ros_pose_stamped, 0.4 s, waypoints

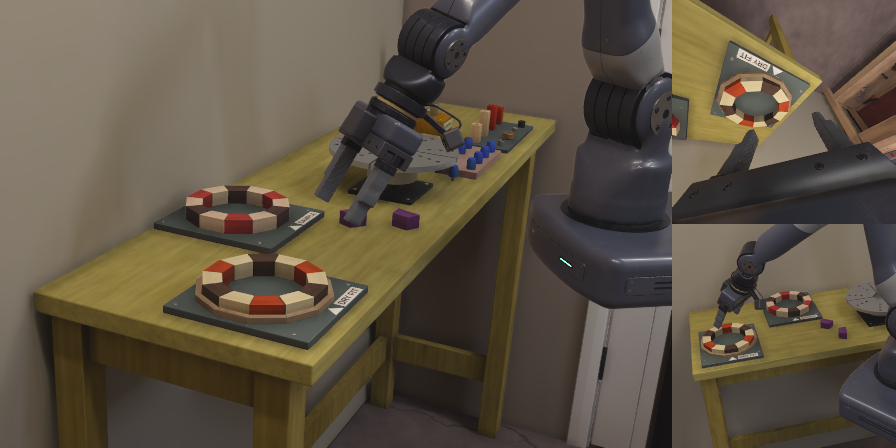R 538 175 157, 49 10 -86, -20 98 -1, 80. Base. Camera 807 1270 552, -22 -91 -35, -98 22 5
pose: {position: {x: 0.5383, y: 0.1750, z: 0.1569}, orientation: {x: -0.098, y: 0.960, z: 0.023, w: 0.260}}
gripper: {position: 0.0797}
base: {forward: 0.0000, left: 0.0000, turn_left: 0.000}

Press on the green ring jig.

finished: true
